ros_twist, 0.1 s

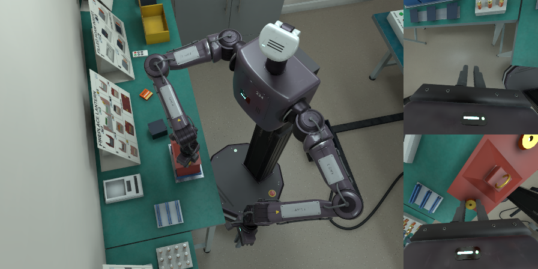R 404 -48 159, 0 0 -100, -95 -32 0, 24. L 450 360 156, 37 13 -92, -42 -86 -29, 13. Base. Camera 780 498 1748, -28 -35 -89, -80 60 2

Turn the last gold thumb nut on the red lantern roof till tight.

right_twist: {linear: {x: 0.006, y: -0.005, z: 0.003}, angular: {x: 0.02, y: 0.00, z: -1.66}}
right_gripper: {position: 0.000}
left_twist: {linear: {x: 0.000, y: 0.000, z: 0.000}, angular: {x: 0.00, y: 0.00, z: 0.00}}
left_gripper: {position: 0.013}
cmd_vel: {linear: {x: 0.000, y: 0.000}, angular: {z: 0.00}}
